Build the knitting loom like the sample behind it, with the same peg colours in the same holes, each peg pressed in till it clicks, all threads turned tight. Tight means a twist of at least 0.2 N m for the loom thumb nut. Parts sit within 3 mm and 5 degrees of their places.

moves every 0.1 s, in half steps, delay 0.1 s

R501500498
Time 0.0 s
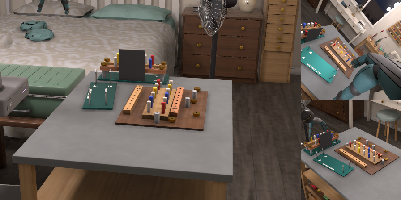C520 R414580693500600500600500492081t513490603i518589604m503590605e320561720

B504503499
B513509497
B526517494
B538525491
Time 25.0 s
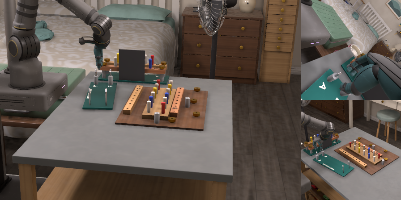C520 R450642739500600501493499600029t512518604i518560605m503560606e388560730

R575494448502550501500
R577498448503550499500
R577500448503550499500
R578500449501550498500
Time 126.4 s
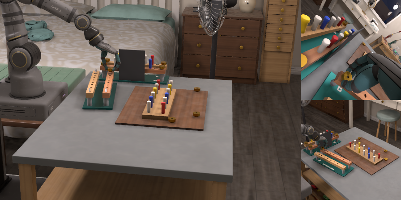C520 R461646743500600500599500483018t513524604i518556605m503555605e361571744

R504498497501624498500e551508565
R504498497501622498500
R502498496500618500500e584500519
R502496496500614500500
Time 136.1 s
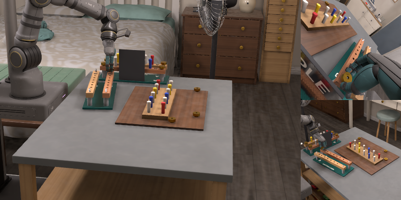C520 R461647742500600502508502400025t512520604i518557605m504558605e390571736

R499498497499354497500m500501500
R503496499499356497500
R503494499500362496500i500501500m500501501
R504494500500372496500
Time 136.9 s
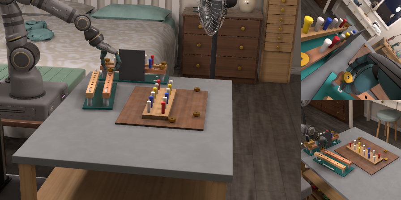C520 R460646743499600501600501504028t512519604i518560605m504559605e362570736

R502502496501368498500
R504500497501360498500
R504498497502356496500
R504496497502354496500
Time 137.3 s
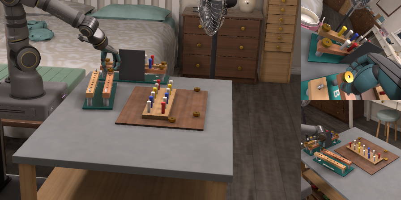C520 R460647742498600500572501569028t512519604i518560605m504560605e372570728

R504496497502354496500
R503498499502354496500
R500500500503356499500
R498502499502366501500
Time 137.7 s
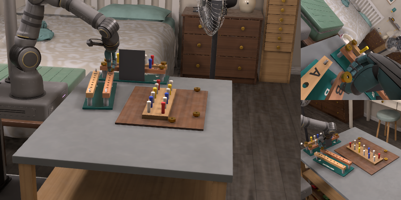C520 R461646742501600499498501600028t512519604i518560605m504560605e396572742

R498502499501384503500
R499500497502420501500
hold
hold
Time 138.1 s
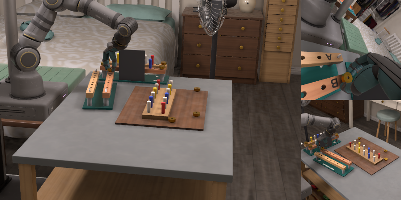C520 R461647742500600500435500576028t512519604i518560605m504560605e408579747

hold
hold
R500500500499514502500t500502500i500498500m500498500
R500500500497534501500t500505500i500495500m500495500
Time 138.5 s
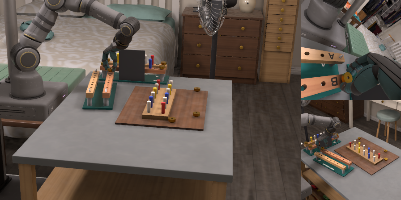C520 R461646742500600501431500572028t512519604i518560605m504560605e409579747

R500500500497572501500
R502498501498608499500t500505500i500495500m500495500
R500498500500632500500t501504499i499498499m500499499e413456468
R500498500500642500500t502510497i499494498m500498498
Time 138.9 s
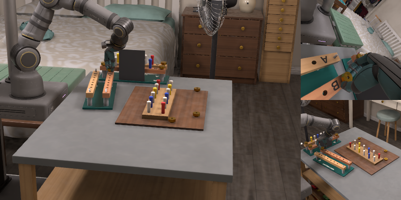C520 R461647742500600499466501594020t511523605i518556606m504555606e404576745

R498498499500644500500t503516495i499491497m500497498
R500500500502646501500t503515495
R500500500502646501500t503515495i499489497m500495499
R500498500501644498500
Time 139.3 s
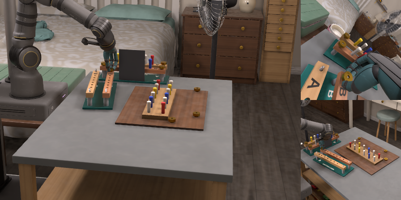C520 R461647742499600499546502589018t511525604i518556605m504555604e385569735

R502496501499636497500t504514496
R502496501498626495500
R503496499498620495500
R503498499497616496500
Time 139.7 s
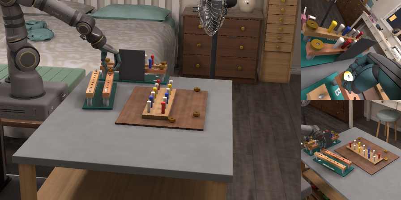C520 R460647742499600500595501532018t512525604i517556605m504555605e366570728

R503498499498618499500
R503500499498624499500
R504498497498632499500
R504498497498640499500
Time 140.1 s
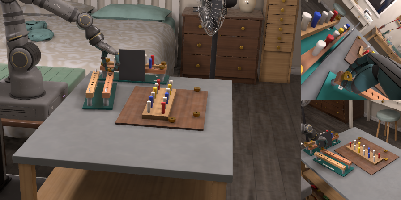C520 R460647743499600500594501466018t513525604i517556605m504555605e362570741

R504498497499644497500
R504498497499646497500
R504496497497646496500
R504496497497646496500t500515496m500497499
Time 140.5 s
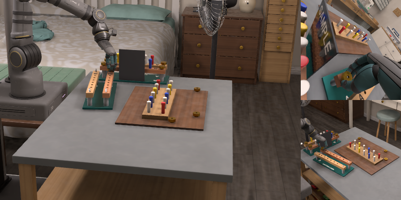C520 R461647743499600500541501409018t513524604i517555605m504554605e376569743

R502498496496644498500
R500498496498634499500
R500498496497618501500t504516495
R499498497499582502500
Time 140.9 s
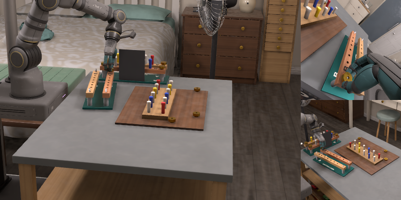C520 R461647743500600500464500407018t510524604i517554605m503554605e401574732

hold
R499498497
hold
hold
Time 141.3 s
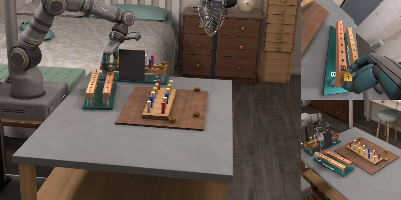C520 R461647743500600500440500420018t511524604i517554605m503554605e408578731

R499498497500486500500t504513496i500493498m500498499
R499500497500464500500t501505499i500497499m500499500
R499500497500426500500t500499500i500501500m500501500
R501500498502392501500i500501500
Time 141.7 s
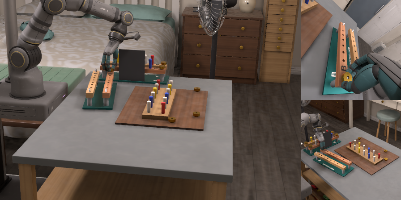C520 R461647742500600499449499414019t511523605i517555605m503554605e407577731

R500500500502368501500t499499500i500502500m500502500
R498500499502358501500t499498500i500502500m500503500
R498500499500354500500t499497500i500504500m500504500
R498500499499354502500i500502500
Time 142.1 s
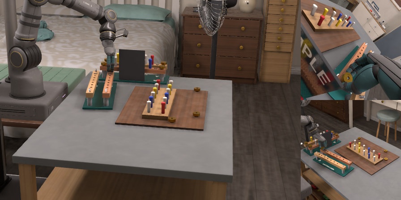C520 R461647743500600501519501402024t511520605i517557605m503557605e391571736

R498498499500354500500t500498500
R500496500501356498500t501500500
R503494499502364496500t502500500i500501500
R503496499500372496500
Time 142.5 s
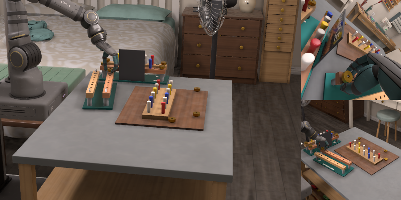C520 R460647743498600500585502447028t511518605i517559605m503559605e367570746

R504496497499378497500
R502498496499382497500
R503500495500382500500
R502502496500376500500
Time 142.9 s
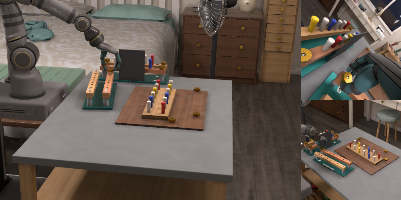C520 R461646743499600500599501513029t512518605i517560605m503559605e362570736

R502502496500368500500
R501500498501360498500
R504498497504356497500
R504496497504354497500
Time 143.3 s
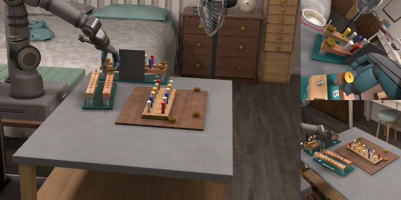C520 R460647743498600499564502576029t512518605i517560605m503559605e373569728

R505496498504354497500
R503498499503354499500
R501500498502356501500
R499502497502366501500
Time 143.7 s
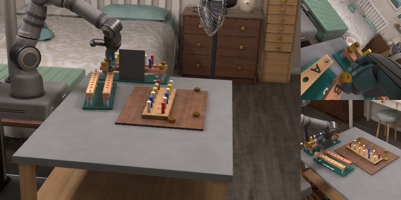C520 R461646742500600499488501599029t512518605i517560605m503559605e396572742

R499502497501384503500
R498500499501420503500
hold
R498498499502484501500
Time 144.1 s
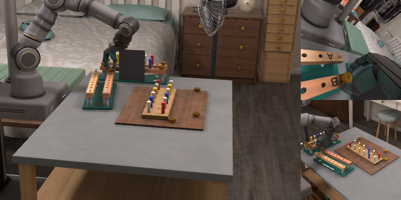C520 R461647742500600499433500574029t512518605i517560605m503559605e409579747

hold
R501500498
R501500498
R501500498500508500500t500506500i500495500m500495500
R501500498501522498500
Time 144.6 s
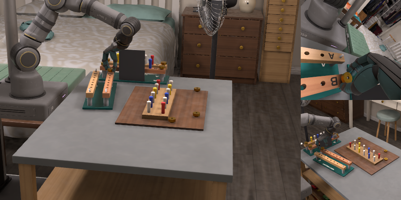C520 R461647742500600500430500571029t512518605i517560605m503559605e410579747

R501498498501548498500t500506500i500495500m500495500
R499500497501586498500t500503499i500499499m500500499e456474485
R501498498500618500500t501508498i500495499m500498499
R501500498500638500500t502513496i500492497m500496498
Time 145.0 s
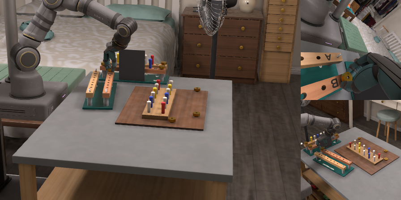C520 R461647742501600500448500585021t512523605i518557606m503556606e406577746

R500498500502644501500t502513496i499490497m500495498
R500498500502646501500t502514496i499489497m501494498
R500500500502646501500t501514495m501494498
R501500498502646501500
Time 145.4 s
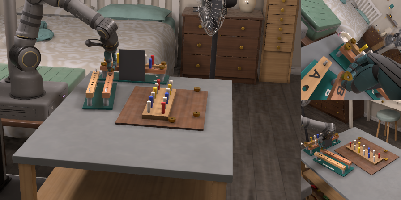C520 R461647742500600499524501597018t513525604i518556605m503556605e388570738

R503498499501642498500
R503498499499632497500t502514496
R504496497499624497500
R504498497499618497500
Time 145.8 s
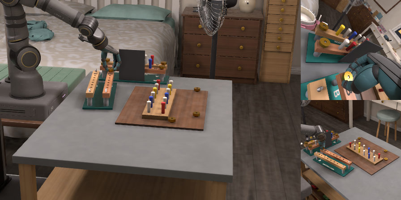C520 R460647743499600500587501550018t512525604i518556605m503556605e368570727

R504498497499618497500
R504498497499620497500
R504500497500628500500
R504500497500636500500
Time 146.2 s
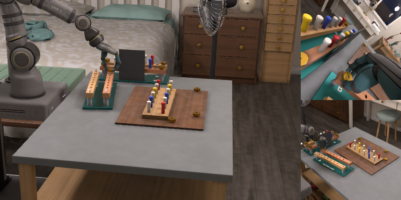C520 R461647743500600500599500485018t513525604i518556605m504555605e362570740

R503500495500642500500
R503498495499646497500
R502498496499646497500
R502496496499646497500
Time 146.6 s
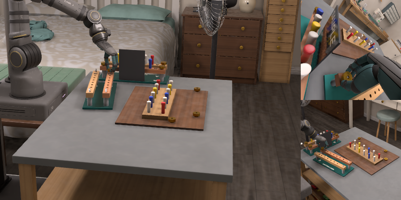C520 R461647743499600500560501420018t514524604i518555605m504554605e373569746

R502496496499646497500
R502498496498642499500
R500500496499630502500
R499500497498604504500
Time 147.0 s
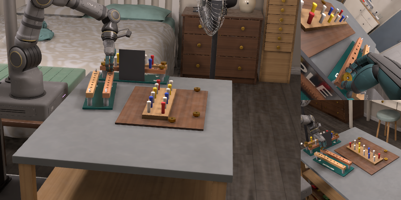C520 R461647742501600501483501402018t512523604i518554605m504555605e398573732

R499498497499566502500t504517495
hold
hold
hold
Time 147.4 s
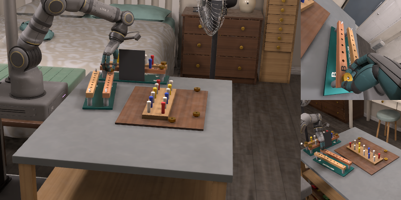C520 R461647742501600499441500420018t511523604i518554605m504555605e408578730

hold
R499500497500500500500
hold
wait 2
R501500498504484502500t503512496i500495498m500497499
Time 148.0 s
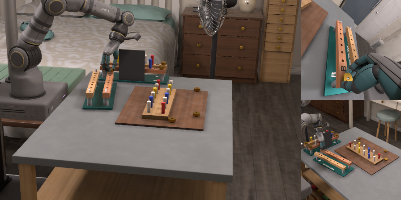C520 R461647742501600499439500420018t512523605i518553605m504554605e408578730

R501500498503464504500t501504500i500499500m500499500
R500500500503426504500t500499500i500501500m500501500
R498500499502392501500t500499500i500502500m500502500
R497500501500368500500t500499500i500503500m500503500
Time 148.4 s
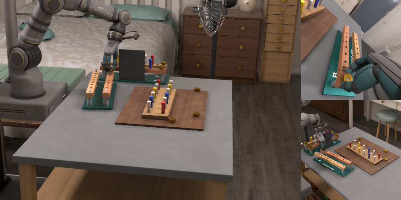C520 R461647742501600500460500408021t512521605i518554605m504555605e405576731

R497500501500358500500t499498500i500503500m500503500
R497502501499354502500t499498499i500503500
R498502499499354502500
R498500499498354499500
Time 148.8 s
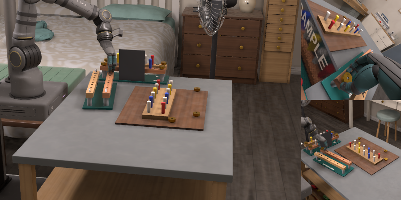C520 R461647743500600501538501407026t512519605i518557605m504558605e384569739

R501496498499356497500i500501500m500501500
R503494499500364496500
R503494499500372496500t500501500
R503496499500378496500i500501500
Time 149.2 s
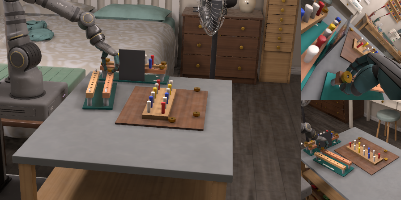C520 R461647743499600500593501462028t512518604i518559605m504559605e364570746

R502498496499382497500
R503500495500382500500
R502502496500376500500
R502502496500368500500
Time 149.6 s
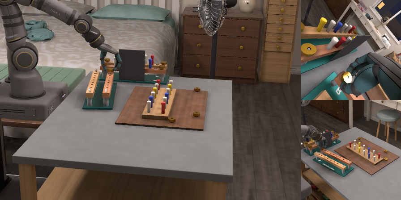C520 R460647742499600500596500528028t512519604i518560605m504559605e363570732

R503500499501362498500
R504498497502358496500
R504496497502356496500
R504496497502354496500
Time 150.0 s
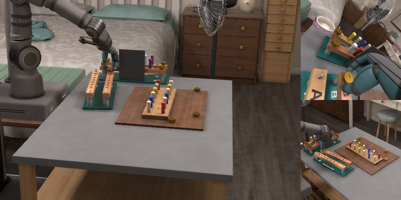C520 R460647742499600500549501587028t512519604i518560605m504559605e378569730

R503498499502354496500
R501500498503354499500
R498502499502366501500
R498502499501384503500
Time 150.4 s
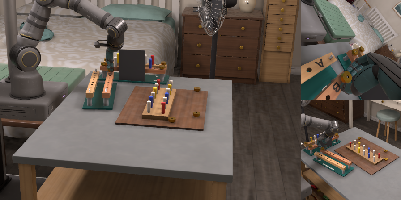C520 R461647742501600499469501595028t512519604i518560605m504559605e400574745

R498500499501420503500
hold
hold
hold
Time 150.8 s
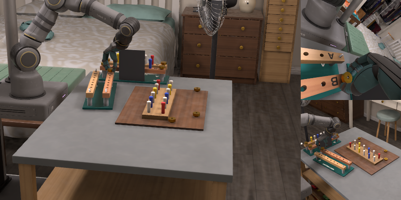C520 R461647742500600500432500573028t512519604i518560605m504559605e409579747

hold
R501500498500516500500t500501500m500499500
R501500498500536500500t500504500i500497500m500496500
R501500498500572500500
R501500498500606500500t500504500i500497500m500496500e441466480
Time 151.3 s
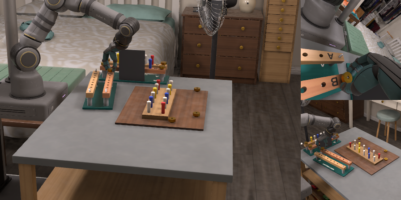C520 R461647742500600500436500577026t512520604i518559605m504558605e409579747

R498498499500630500500t500503500i500497500m500497500
R498498499502642501500t501501500i499500500m500499500
R498498499503644499500t501507498i499496499m500498499
R501500498502646501500t502513496i499492498m500495498
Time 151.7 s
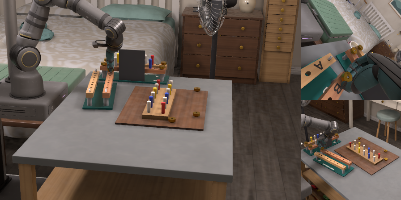C520 R461647742500600499496501600021t512523604i518557605m504556605e396572742

R501502498502646501500t502514496i500491498
R503500499502644501500i500490497m500494498
R503498499501636498500
R503496499499626497500
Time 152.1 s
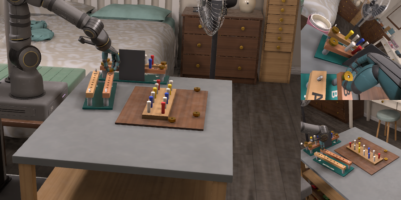C520 R460647742498600500571501570018t511526603i518557605m503555605e373569727

R503496499499620497500
R503498499499618497500t503510498i499492498
R504498497498618499500t503512497i499491498
R504500497500624500500t504508498i499494499m500497499
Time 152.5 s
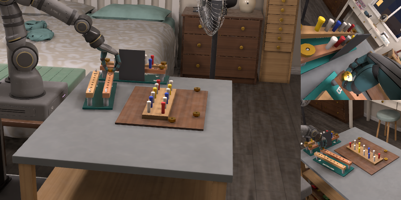C520 R460647742500600501600500508018t511525604i518556605m503554605e362570734

R504500497500632500500
R504500497500640500500
R504500500498644499500t505511497i499492498
R504498500499646497500t506513496i499491497
